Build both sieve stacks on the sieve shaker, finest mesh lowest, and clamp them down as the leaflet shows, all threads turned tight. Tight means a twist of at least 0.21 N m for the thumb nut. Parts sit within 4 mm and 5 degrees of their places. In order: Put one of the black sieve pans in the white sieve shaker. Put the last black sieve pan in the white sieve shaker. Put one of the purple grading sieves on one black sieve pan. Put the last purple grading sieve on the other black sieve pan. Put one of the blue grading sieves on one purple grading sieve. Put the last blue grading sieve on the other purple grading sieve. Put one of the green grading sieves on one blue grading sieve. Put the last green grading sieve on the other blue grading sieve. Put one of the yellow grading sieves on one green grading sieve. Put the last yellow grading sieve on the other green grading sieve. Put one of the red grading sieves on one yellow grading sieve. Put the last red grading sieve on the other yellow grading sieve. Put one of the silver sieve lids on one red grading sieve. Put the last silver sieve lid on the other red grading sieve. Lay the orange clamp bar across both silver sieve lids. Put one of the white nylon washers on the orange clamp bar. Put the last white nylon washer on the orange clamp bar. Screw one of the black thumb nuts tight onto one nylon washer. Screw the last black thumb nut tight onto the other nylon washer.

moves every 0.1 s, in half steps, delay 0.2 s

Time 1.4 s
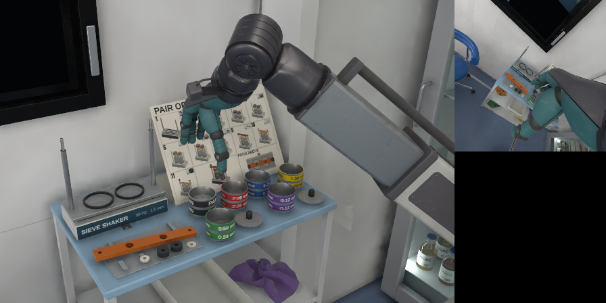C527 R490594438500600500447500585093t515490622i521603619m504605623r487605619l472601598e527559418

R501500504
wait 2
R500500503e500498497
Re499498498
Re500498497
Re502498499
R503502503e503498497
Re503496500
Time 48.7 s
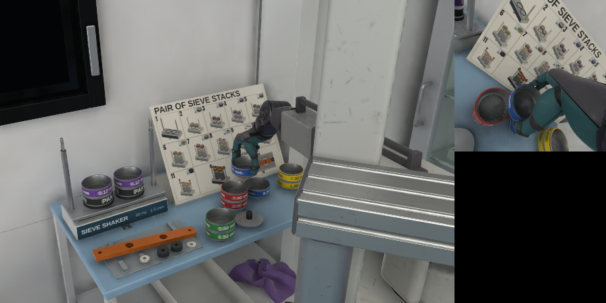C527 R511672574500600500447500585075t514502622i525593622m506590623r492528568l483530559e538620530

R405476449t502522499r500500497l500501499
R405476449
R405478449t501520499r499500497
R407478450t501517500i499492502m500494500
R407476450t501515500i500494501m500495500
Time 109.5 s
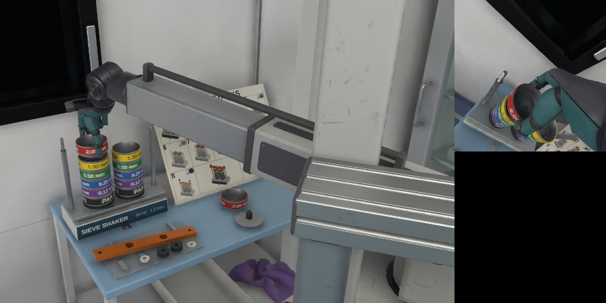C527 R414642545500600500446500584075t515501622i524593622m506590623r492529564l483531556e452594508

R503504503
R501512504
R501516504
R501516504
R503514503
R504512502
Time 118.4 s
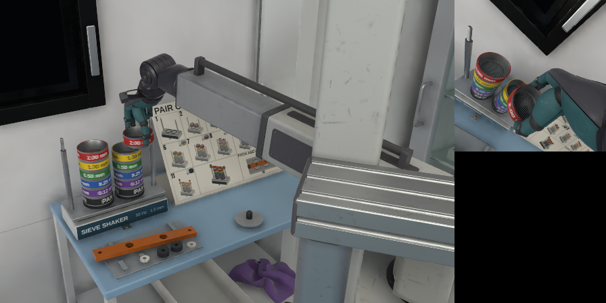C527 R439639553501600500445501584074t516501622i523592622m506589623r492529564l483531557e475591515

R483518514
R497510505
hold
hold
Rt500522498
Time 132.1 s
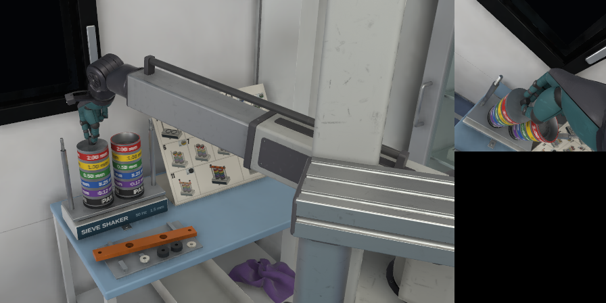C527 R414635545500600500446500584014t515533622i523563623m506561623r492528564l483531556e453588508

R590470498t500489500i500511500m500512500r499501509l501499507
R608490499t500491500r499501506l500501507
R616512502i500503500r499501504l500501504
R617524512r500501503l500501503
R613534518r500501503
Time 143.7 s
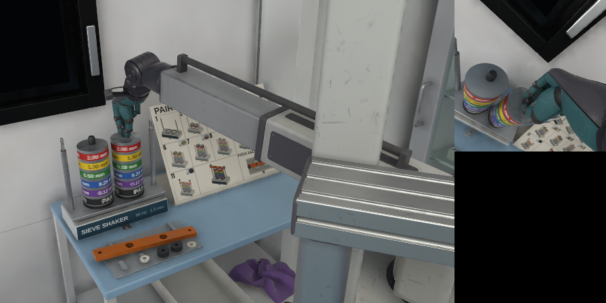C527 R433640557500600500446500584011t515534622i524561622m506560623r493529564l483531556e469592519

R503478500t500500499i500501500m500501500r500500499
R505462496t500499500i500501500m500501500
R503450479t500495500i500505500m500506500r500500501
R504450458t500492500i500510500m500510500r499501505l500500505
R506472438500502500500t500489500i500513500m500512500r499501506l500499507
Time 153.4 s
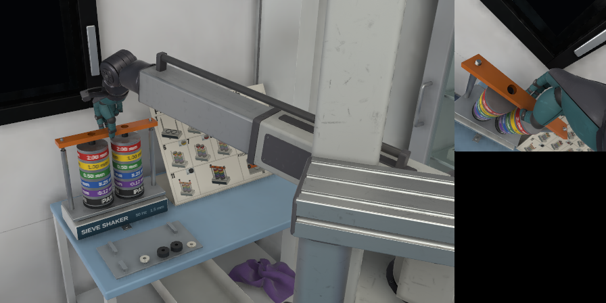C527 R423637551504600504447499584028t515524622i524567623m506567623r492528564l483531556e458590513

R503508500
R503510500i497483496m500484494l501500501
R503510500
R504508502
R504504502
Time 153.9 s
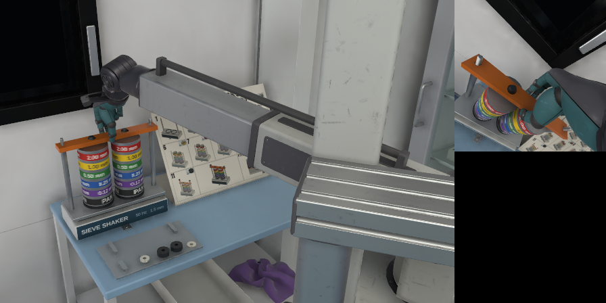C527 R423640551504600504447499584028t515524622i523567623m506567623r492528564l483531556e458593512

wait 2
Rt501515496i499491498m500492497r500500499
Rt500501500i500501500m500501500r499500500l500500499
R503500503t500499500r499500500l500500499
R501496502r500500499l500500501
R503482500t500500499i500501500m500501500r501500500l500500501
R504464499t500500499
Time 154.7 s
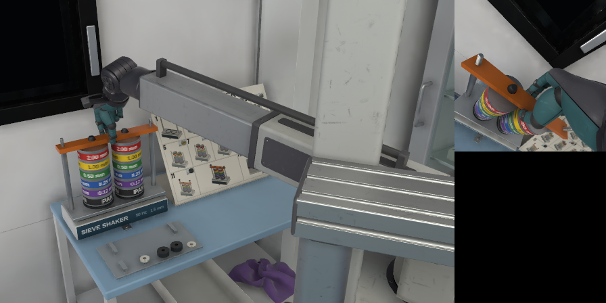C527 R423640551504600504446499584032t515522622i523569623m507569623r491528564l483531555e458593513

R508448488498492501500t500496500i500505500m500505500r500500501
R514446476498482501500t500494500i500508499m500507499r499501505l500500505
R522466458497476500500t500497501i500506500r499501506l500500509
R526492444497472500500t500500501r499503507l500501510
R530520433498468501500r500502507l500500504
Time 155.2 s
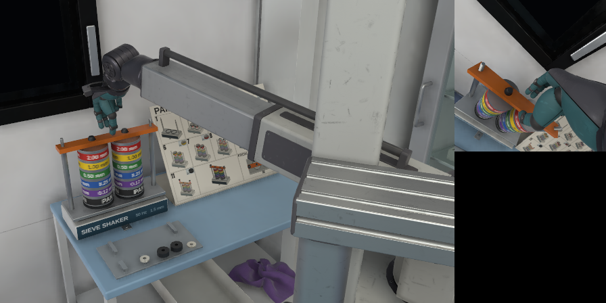C527 R424631548504600503440499580043t515517621i523575623m507575623r492529567l482531559e463584510

R535540429498466501500t500502500r500500505l500500505
R535552429497464500500i500499500r500500504l500500505
R533556433497464500500l500501505
R534562438497464500500r500501501l500501502
R534566441496464501500l500501501
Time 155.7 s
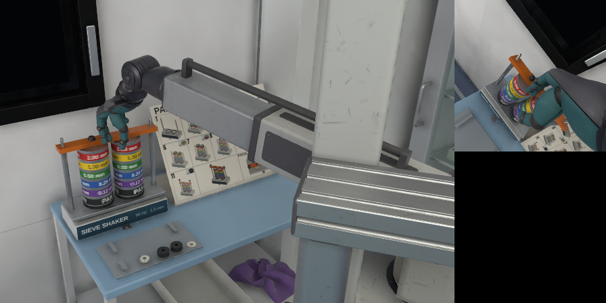C527 R432639530503600503419500559043t515519622i523576623m507577623r491531577l482531569e476593498

R533570446496464501500l500501501
R533572449497464500500
R533574452497464500500
R533576455496464501500
R532576458496464501500
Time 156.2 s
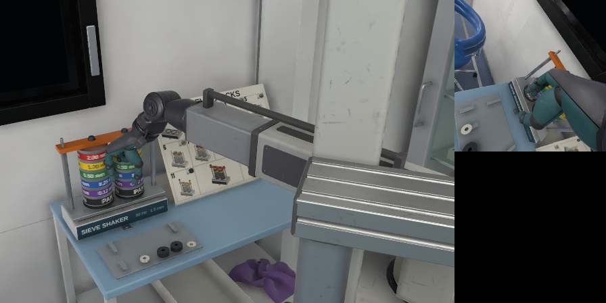C527 R440657515502600503404501530042t515519622i523576623m507577623r491532578l482532570e487608493

R529578457497464500500
R529578457498464501500
R529578460498464501500
R529576466497468500500
R523572471497472500500
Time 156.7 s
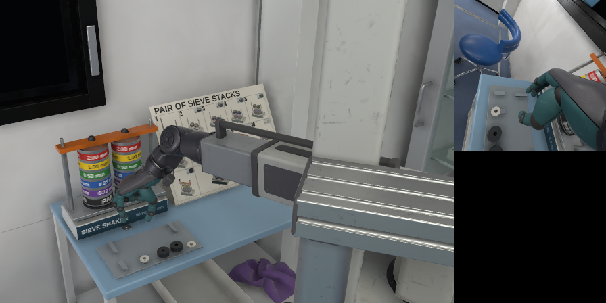C527 R447677503500600501400500497042t515519622i523576623m507577623r491532578l482532570e494626490

R516558482497482500500
R508542491
R503522497
R503508500
hold
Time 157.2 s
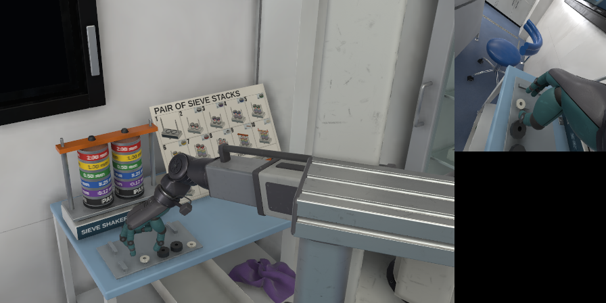C527 R451693497500600500402500480042t515519622i523576623m507577623r491532578l482532570e496637490

hold
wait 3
R500498500
hold
hold
hold
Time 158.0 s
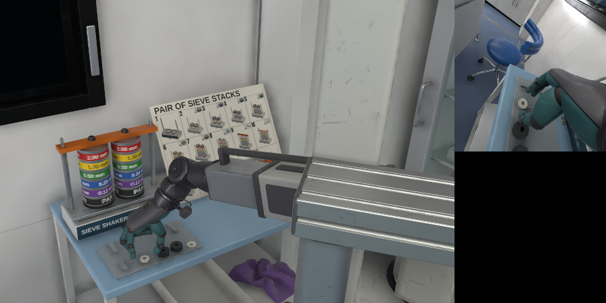C527 R451693497500600500402500481042t515519622i523576623m507577623r491532578l482532570e496637490

R503496500500486500500
R502496499500470500500
R500498500500464500500
R500500500500466500500
R501500502500478500500
hold
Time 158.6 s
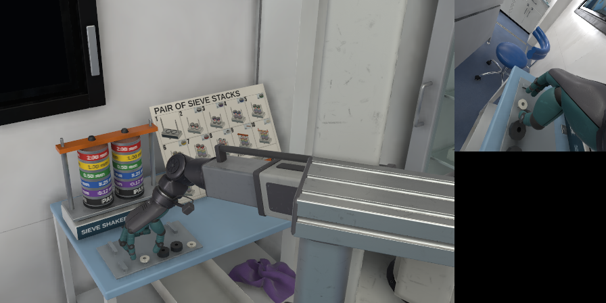C527 R451693497500600500408500462042t515519622i523576623m507577623r491532578l482532570e493637495

R503500500
hold
hold
hold
R503510500498506501500t500503500i500497500m500497501
R503520500498510501500t500504499i500495499m500499500
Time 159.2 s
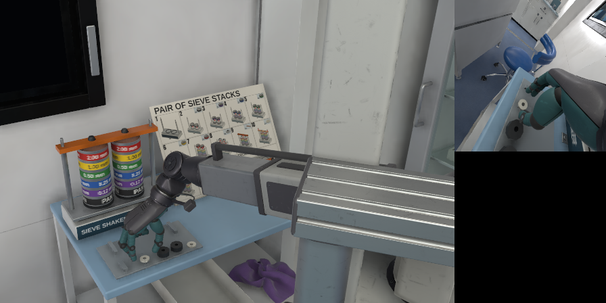C527 R451693497500600500410501456042t515519622i523576623m507577623r491532578l482532570e492637496

R503522500500508500500t501513497i500491499m499494499r500499497l501500498
R501518502t500501500i500499500m500498500r500500499l500500501
Rt500505499i500497500m500495499r500499499l501500500
Rt499495501i500503500m500501500r500500501l500500502
Ri500503500
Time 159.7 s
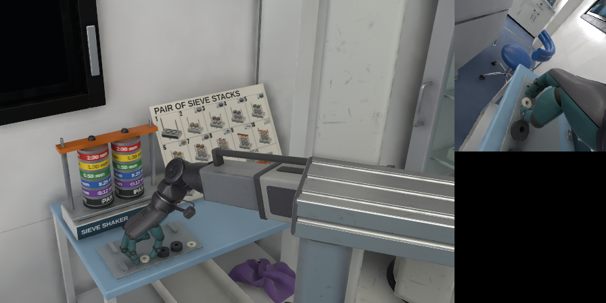C527 R451698497500600500408500460030t516526621i523570623m506572623r492531577l482532570e493641495

Rm500502501
Rt500500501i500499500m500499501
Rt500505500i500494500m500495500
Rt500508500i500491500m500492500
Rt500510500i500490499m500490500
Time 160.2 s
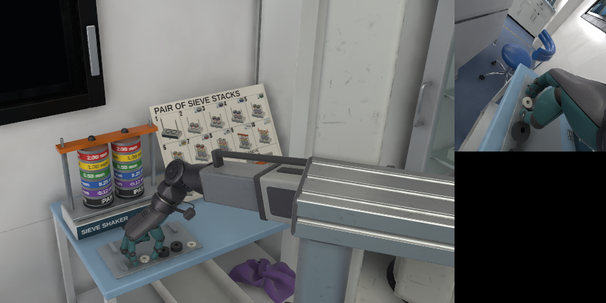C527 R451698497500600500408500460033t515524622i523571623m506572623r492531578l482532571e493641495

Rt500510500i500495499m500490500
Rt500498500i500501500m500495500
Rt501503499i500499500m500499499r500500499l501500500
Rt501508497i499496500m500497498r500499497l501500498
R501496502t501510497m500497498r500499496l502499496
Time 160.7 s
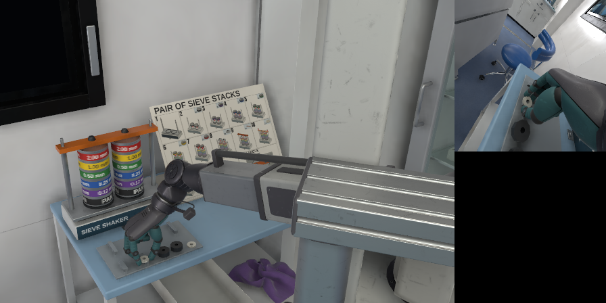C527 R451697497500600500408500460018t515530623i524564623m506562624r492531578l482532571e493641495

R500480503t500507497r500499496
R495462507500502500500t500508498r500499496l502499496
R482442515500510500500i500496499r500499496l502499496
R465428524500522500500t501508498r500499496l501499496
R455418530498530501500r500499496l501500496
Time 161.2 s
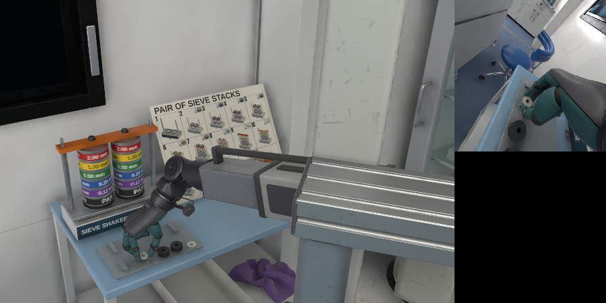C527 R450692498500600500408500461016t515531622i523564623m506562623r492530574l483531565e491635496

R452416532498534501500t501509497i499495499m500496498r500499496
R448414535500536500500t501510497m500495498r500499496l500500498
R448414535501536502500t501511496i499494499r500499496l500500498
R448414535501536502500i499493498m499494498r500499496
R448414535501536502500t501511496r500500496l500501498
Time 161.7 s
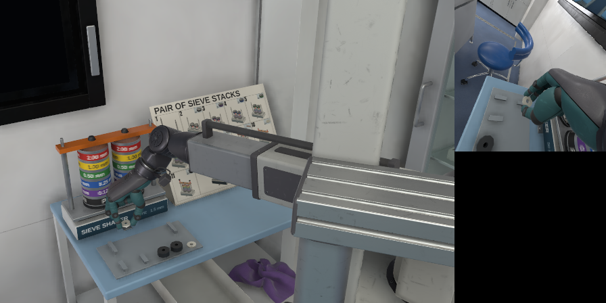C527 R437671505501600499401501489016t515532622i524564623m507562623r492528568l483530560e482617497

R447414536501536502500
R447414536501536502500
R447414533501536502500
R448414535501536502500r500501498
R447416539500536500500
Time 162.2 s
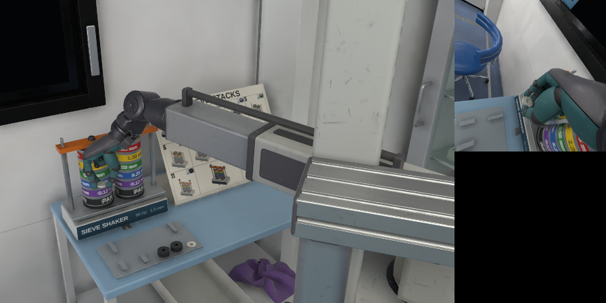C527 R423649514501600500402501521015t515532621i524563623m506562623r492528565l483531557e469599497

R445420543500536500500
R446432548501534502500
R448444553501532502500
R453468560501528502500
R460492559501524502500
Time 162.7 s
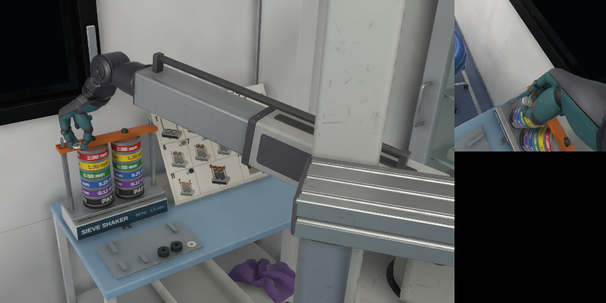C527 R408630525500600499414501551015t515532621i524563623m506562623r492529564l483531557e453582501

R475512545
R486522527
R497518513
R501506504
hold
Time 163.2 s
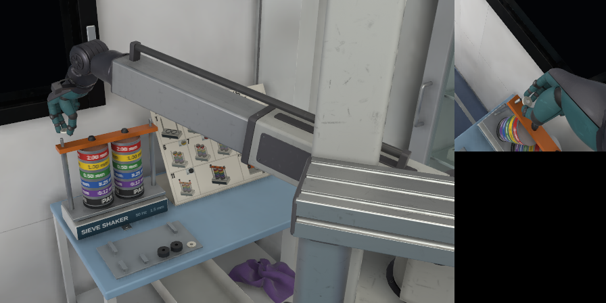C527 R400630536500600500422500562015t515532621i524563623m506562623r492529564l483531557e445584508

hold
R502500499
R497502497
R495502494
R495504494
R496506495
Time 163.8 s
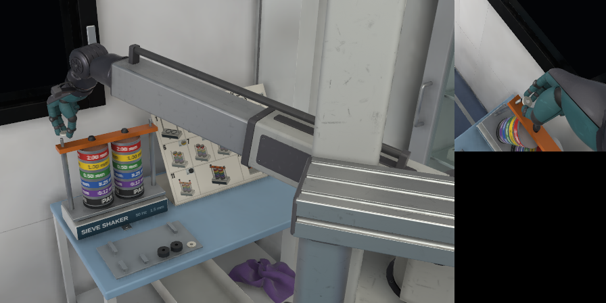C527 R399631536500600500421500562015t515532621i524563623m506562623r492529564l483531557e444584507

R497508497
R500508497
R502510499
R503510500
R503510503
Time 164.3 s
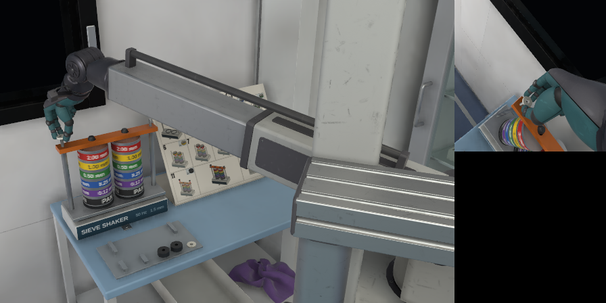C527 R398633534500600500421500562015t515532621i524563623m506562623r492529564l483531557e443586506

R503510503
R504510502
R503508500
R503504500
hold
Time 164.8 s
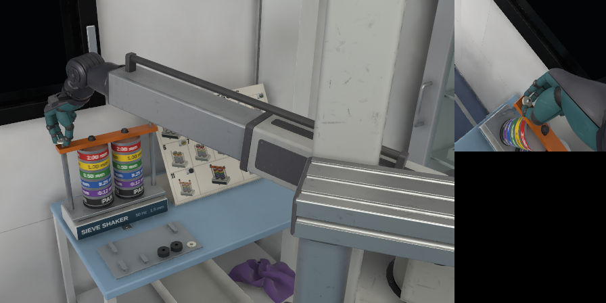C527 R398636534500600500421500562015t515532621i524563623m506562623r492529564l483531557e443589506

hold
Rt501510497i499493499m500495498
R503496503t500504499i499497500m500498500
Rt500499500i500500499m500501500r500499500
R503492500i500501500r500501500
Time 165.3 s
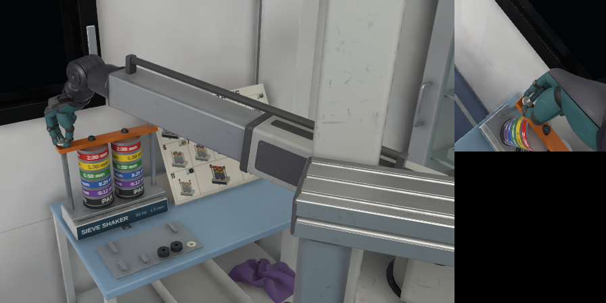C527 R398636534500600500421500562016t515532621i524564623m506562623r492529564l483531557e443589506

R503482500i501503500r500500499
R503472500t500499500i500504500m500501500r500500499
R503466503t500498500i500502500m500502500
R503468503t500495500i500504500m500507500r500500502l500500502
R503478503t500491500i500508500m500510500r499501507
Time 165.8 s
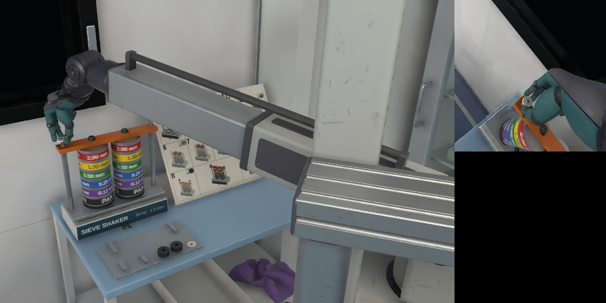C527 R398633534500600500421500562020t514530622i524566623m506564623r493529564l483531557e443586506

Rt501491500i500509500m500510500r499501506l500500508
R503498500i500505500r499502509l500500510
Rr500501503l500500506
Rr500501503l500500504
Rr500501503l500501503
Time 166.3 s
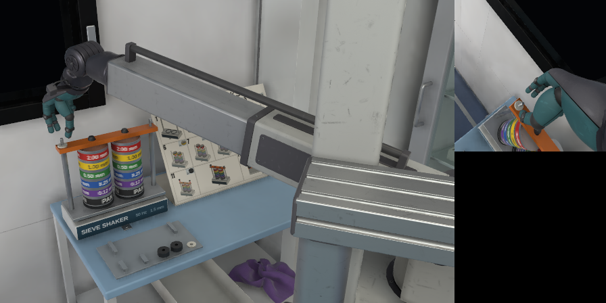C527 R398629534500600500421500562041t515520622i524576623m506576623r492530574l483531565e443583506

Rt500499501i500502500m500499500l500501502
Rt500493502i498508500m500492497
Rt500483502i496518498m499482491l500500501
Rt500476500i494522496m500468475l500501501
Rt500479498i495518495m501470470l500501502
Ri495510497m501482476l500501502
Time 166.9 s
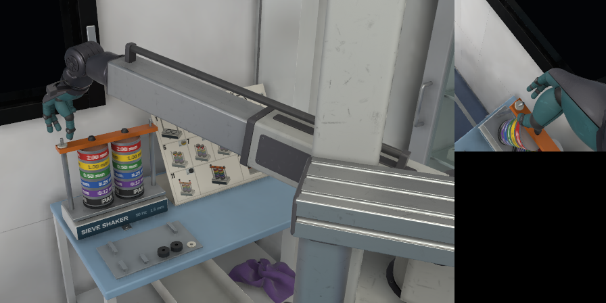C527 R398629534500600500421500562053t515507624i521589622m505562617r492532578l482531569e443583506

Rm501494489
Rt500498500m500498495
hold
R513498503t500505500i500497501
R531496500t500509500i500494502
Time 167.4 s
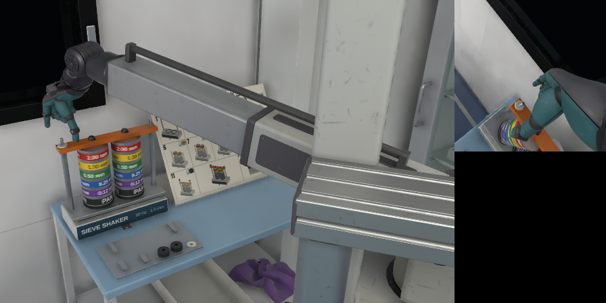C527 R398629534500600500421500562065t515490622i515603619m506537587r492532578l482532570e443583506

R557496500500502500500t500511500i500492503
R580496499t500509499i500490502
R595500499500502500500t500510493i500490498
R605502498499504498500t500511487i500490492
R608510496t500509487i500491487
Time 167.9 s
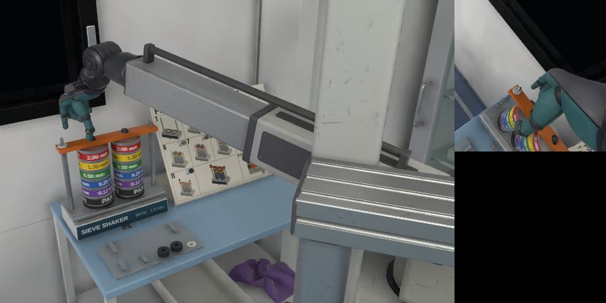C527 R413629534500600501422499563043t515505620i515590621m506537587r492532578l482532570e457583505

R606522493499504498500t501509491i501491487
R600538489t501509494i501491491
R592552486500504500500t501505497i501496496
R584566482t501505498i501497499
R573576478499504498500i500496500
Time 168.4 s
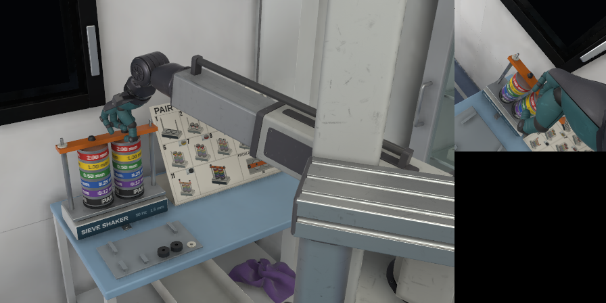C527 R439636531500600500424500565021t517520605i516576605m506536587r492532578l482532570e482590500

R566582479i500497499m500499499r500499499
R562586477499504498500i500499500m501500500r500499500
R560588476i500499500m501500500
R559588477500504500500t500503499i501496499m500500498r500500498l501500499
R559588477t499500500i500499500m499500500r500500499l500500501
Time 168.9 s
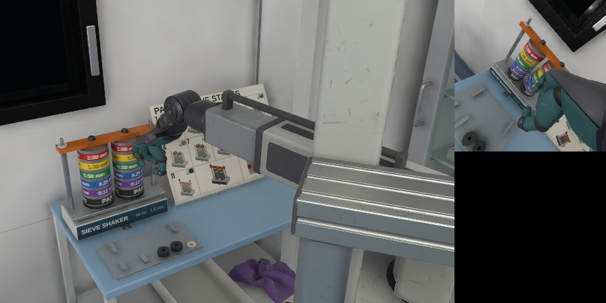C527 R456658525500600500426500568017t517523604i517574605m507536587r492531578l482532570e498608492

R559588477500502500500t500499500l500500501
R558588475500504500500
R558588475
R556584477499504498500
R551576481
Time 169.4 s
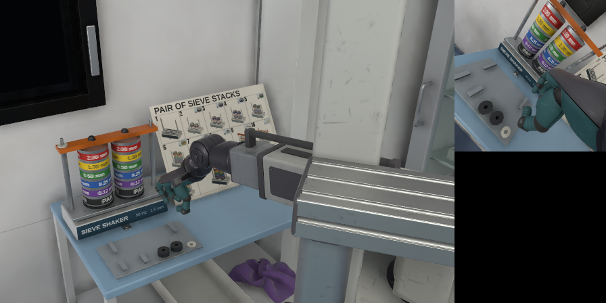C527 R470682519499600500428500570016t517523604i517572605m506536586r492531578l482532570e511627485

R543562485
R529548489
R516530494
R507512499
R504502502
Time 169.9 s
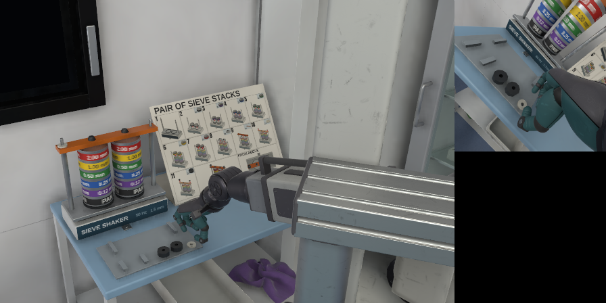C527 R479697515500600500429500570016t517523604i517572605m506536586r492531578l482532570e519639481

hold
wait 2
R503500500
R503506500
R503510500
R501512502
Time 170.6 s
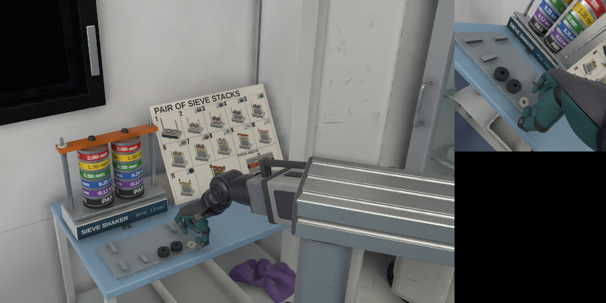C527 R480698515500600500429501571016t517523604i517572605m506536586r492531578l482532570e519640481

R501510502
R502510499
R502510499
R501510502
R503512503
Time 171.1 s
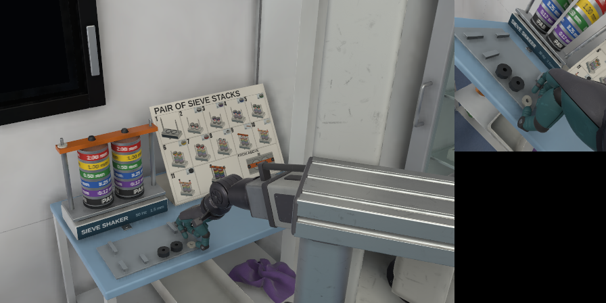C527 R480701515500600500429501571016t517523604i517572605m506536586r492531578l482532570e518643481

R503510500
R503506500
R503498500
Ri500500501
hold
